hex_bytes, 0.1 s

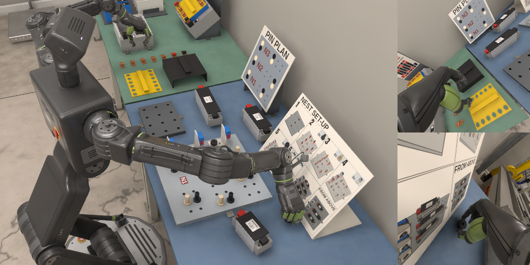R 303 1172 821, -9 100 -5, 48 0 -88, 14, tips 15 27 124, 15 69 125, 6 43 74, -10 40 66, -21 39 60. L -263 954 1578, 1 100 -1, -97 0 -24, 34, tips 15 -23 124, 24 -72 125, 6 -71 125, -10 -40 66, -21 -39 59. Base. Camera 1174, 0 69 73, 100 0 0

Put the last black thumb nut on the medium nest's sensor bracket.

800800800800800800E748008008008007F1801800800800800800800800800800800800800800800800A4F800800800800800800800800800800800800800800800800800800
